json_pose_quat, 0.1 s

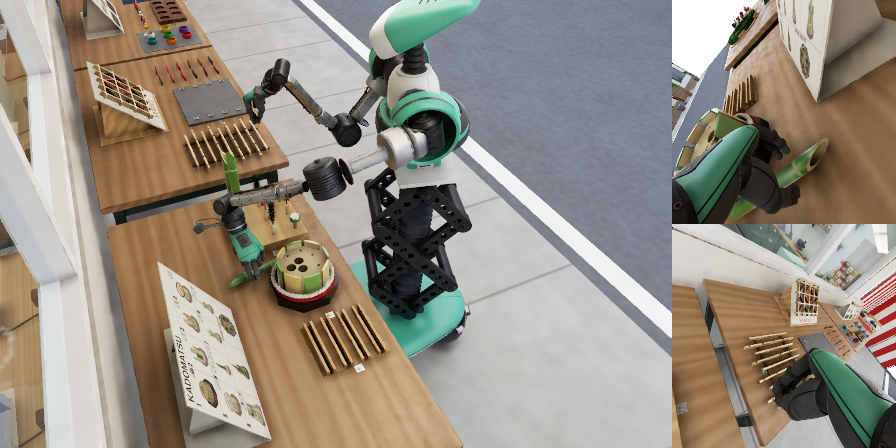R 506 -172 284, 1 0 -100, 82 -57 1, 0, tips 15 41 124, 24 50 126, 6 50 125, -10 41 60, -21 40 55. L 541 284 36, -3 -12 -99, 48 -87 9, 45, tips 14 -17 124, 24 -78 126, 7 -77 125, -10 -40 66, -22 -40 59. Base. Camera 359 1413 1241, -6 -74 -67, -100 8 0
{"right": {"position": [0.506, -0.172, 0.284], "rotation": [0.003, 0.886, 0.464, 0.004], "gripper": 0.000, "thumb": [0.015, 0.041, 0.124], "index": [0.024, 0.050, 0.126], "middle": [0.006, 0.050, 0.125], "ring": [-0.010, 0.041, 0.060], "little": [-0.021, 0.040, 0.055]}, "left": {"position": [0.541, 0.284, 0.036], "rotation": [0.052, 0.967, 0.247, -0.029], "gripper": 0.045, "thumb": [0.014, -0.017, 0.124], "index": [0.024, -0.078, 0.126], "middle": [0.007, -0.077, 0.125], "ring": [-0.010, -0.040, 0.066], "little": [-0.022, -0.040, 0.059]}, "base": [0.000, 0.000, 0.000]}

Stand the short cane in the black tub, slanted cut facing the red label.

{"right": {"position": [0.506, -0.171, 0.284], "thumb": [0.016, 0.044, 0.123], "index": [0.023, 0.048, 0.125], "middle": [0.006, 0.049, 0.125], "ring": [-0.011, 0.041, 0.060]}, "left": {"position": [0.541, 0.284, 0.022], "rotation": [0.052, 0.967, 0.247, -0.028], "thumb": [0.015, -0.017, 0.124]}}
